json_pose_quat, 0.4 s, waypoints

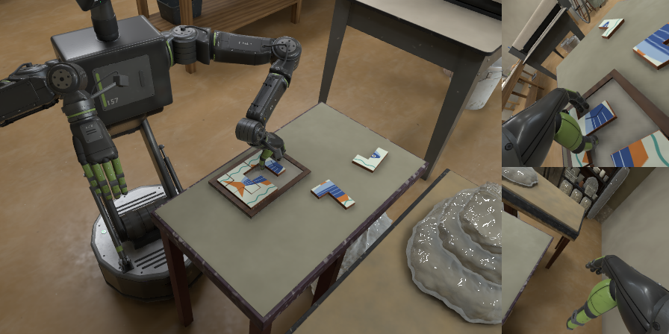R 448 -156 315, 0 0 -100, 100 0 0, 96, tips 15 -12 123, 21 106 124, 4 106 125, -13 107 122, -28 104 102. L 359 351 24, -8 -1 -100, 21 -98 0, 55, tips 15 -11 124, 24 -81 125, 6 -81 125, -10 -40 64, -22 -40 56. Base. Camera 1149 -254 1006, -58 39 -71, 53 85 3
{"right": {"position": [0.448, -0.156, 0.315], "rotation": [0.000, -0.708, -0.707, 0.001], "gripper": 0.096, "thumb": [0.015, -0.012, 0.123], "index": [0.021, 0.106, 0.124], "middle": [0.004, 0.106, 0.125], "ring": [-0.013, 0.107, 0.122], "little": [-0.028, 0.104, 0.102]}, "left": {"position": [0.359, 0.351, 0.024], "rotation": [0.002, 0.993, 0.108, -0.041], "gripper": 0.055, "thumb": [0.015, -0.011, 0.124], "index": [0.024, -0.081, 0.125], "middle": [0.006, -0.081, 0.125], "ring": [-0.010, -0.040, 0.064], "little": [-0.022, -0.040, 0.056]}, "base": [0.000, 0.000, 0.000]}

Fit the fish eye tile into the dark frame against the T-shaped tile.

{"left": {"position": [0.365, 0.362, 0.057], "rotation": [0.003, 0.996, 0.084, -0.040], "gripper": 0.054, "thumb": [0.015, -0.012, 0.124], "index": [0.024, -0.082, 0.125], "middle": [0.006, -0.082, 0.125], "ring": [-0.010, -0.040, 0.065], "little": [-0.022, -0.040, 0.058]}}
